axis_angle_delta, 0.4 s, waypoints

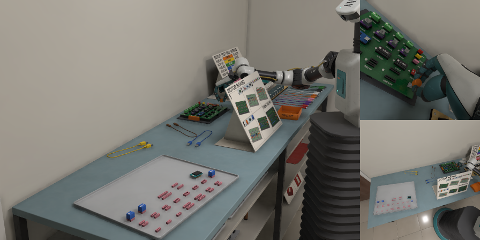R 478 -613 72, -1 -4 -100, 85 -53 1, 12, tips 16 33 124, 24 61 125, 5 60 125, -10 43 56, -22 42 51. Base. Camera 882 1692 722, -7 -95 -31, -100 7 0

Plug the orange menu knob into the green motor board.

position: 0.0 -0.1 0.0; rotation: 0.99 0.12 -0.02 0.1; gripper: 0.0; thumb: -0.2 1.0 -0.3; index: -0.1 -0.5 -0.1; middle: 0.1 -0.5 -0.2; ring: 0.0 0.0 0.0; little: 0.1 -0.1 0.1
base: 0.0 0.0 0.0
